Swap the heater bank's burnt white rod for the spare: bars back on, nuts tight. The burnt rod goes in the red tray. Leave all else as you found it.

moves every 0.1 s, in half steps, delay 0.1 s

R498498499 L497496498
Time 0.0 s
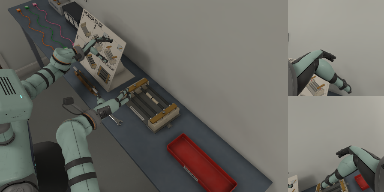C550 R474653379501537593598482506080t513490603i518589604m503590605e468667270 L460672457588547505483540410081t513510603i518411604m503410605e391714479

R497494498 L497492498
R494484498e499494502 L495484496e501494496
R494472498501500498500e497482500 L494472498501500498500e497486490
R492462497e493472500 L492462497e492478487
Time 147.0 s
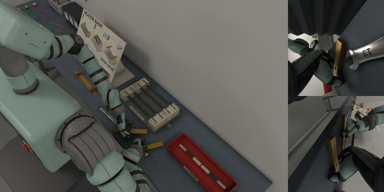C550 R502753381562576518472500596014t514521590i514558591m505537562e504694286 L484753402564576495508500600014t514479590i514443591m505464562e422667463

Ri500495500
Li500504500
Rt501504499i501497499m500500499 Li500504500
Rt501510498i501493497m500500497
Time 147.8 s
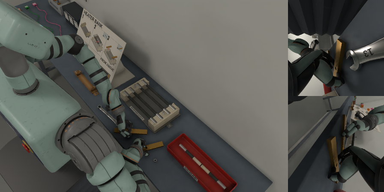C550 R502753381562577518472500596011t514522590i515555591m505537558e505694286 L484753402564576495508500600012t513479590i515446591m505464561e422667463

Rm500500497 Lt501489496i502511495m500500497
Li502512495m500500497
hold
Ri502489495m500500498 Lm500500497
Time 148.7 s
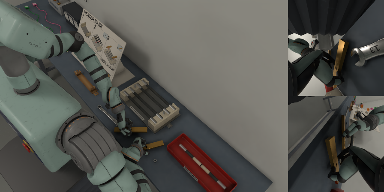C550 R503748381562577518472500596011t514523591i515555591m505537553e506692285 L485746403564576495508500600011t514478591i515446592m505463555e422660467

R496432501t500509496i502489495 L498426518500494500500m500499499
R500436508501498499500t500510496e527484508 L500442538500486500500
R513450529501492499500t500510495 L502466561499478499500
R524470549499486499500 L503486577499472499500
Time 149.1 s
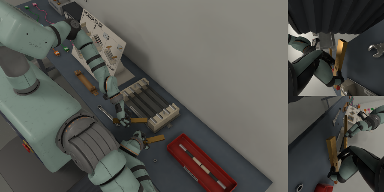C550 R503734382562576519471500596011t515522591i515555592m505538553e512688286 L485732409565576500500499600011t514478591i515446592m505463553e416651472

R529484558500484500500 L502494585499470501500
R530490559500482500500 L502496585500470500500
R530492559500482500500 L502494582501470499500
R530494559500482500500 L501496581500470500500
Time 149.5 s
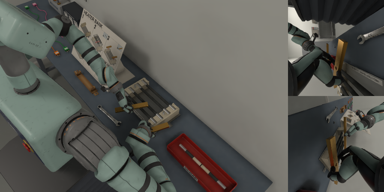C550 R509732394559576525460500592011t515523591i515555592m505538553e520686295 L486732426563577513480500598011t514478591i515446592m505463553e408652476

R530494559500482500500 L501496581500470500500
R530494559501482501500 L502494582500470500500
R532494561501482501500 L504494584500468500500
R530494556500482500500 L504494581501470499500
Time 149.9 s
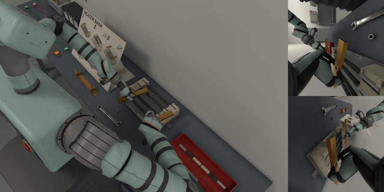C550 R516732408555576533448500585011t515523591i515555592m505538553e529681307 L487732445558577527458500591011t514478591i515446592m505463553e399653478

R526494549500484500500 L503496574501472499500
R520496539500488500500 L502496564501476499500
R512504522500492500500 L500504541500484500500
R505510506 L499512517500492500500
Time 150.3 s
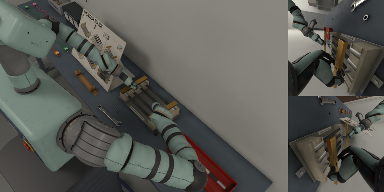C550 R523732421551576540438500578011t515523591i515555592m505538553e535675319 L488732464551577539439500579011t514478591i515446592m505463553e394655479

R501506499 L499508501
L497498497
hold
hold
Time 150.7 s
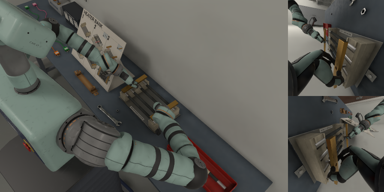C550 R524734421550577540437500578011t515523591i515555592m505538553e535675320 L488734465550577540437500578011t514478591i515446592m505463553e394657478

hold
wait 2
L500496497
hold
hold
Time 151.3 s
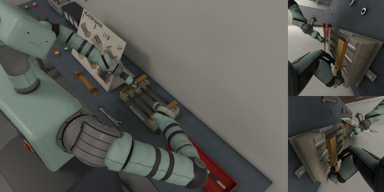C550 R524734421550577540437500578011t515523591i515555592m505538553e535675319 L488734465550577540437500578011t514478591i515446592m505463553e394657478

hold
R494500497500494500500 L496498496500502500500
R493504498500492500500t498510495i502488494 L495504494500504500500
R496508498500494500500 L496508496
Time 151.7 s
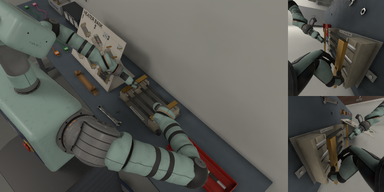C550 R523735421549577542435500576011t515523591i515555592m505538553e535675320 L488735465551577539438500579011t514478591i515446592m505463553e394657478

R497510497 L497508497
R497510497 L497512497
R499508499 L499516499
R500504500
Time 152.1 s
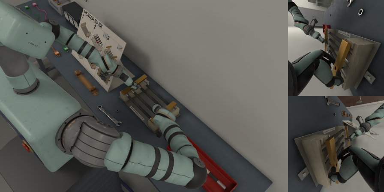C550 R523738421548577543434500575011t513523591i514555592m505538553e535676320 L488736465551576539438501579011t512478590i515446592m505463553e394658478

R499500501
hold
hold
hold
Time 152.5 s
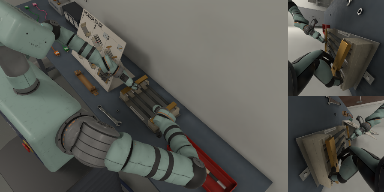C550 R523738421548577543434500575011t513523591i514555592m505538553e535676321 L488737465551577539438500579010t512477590i515447591m505463553e395659478

R497496500500504500500 L497508500500494500500
R497496500500508500500 L497512500501488501500
R497498500500508500500 L497514500
R499500499 L496516498500496500500
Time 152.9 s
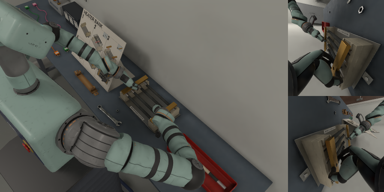C550 R523738421550577540437500578011t513523591i514555592m505538553e533678320 L488739465548577542434500576010t512477590i515446591m505463553e394662477

R497500497 L496508498
R496500498 L494506497
R497500497 L494508497
R497502497 L494512497
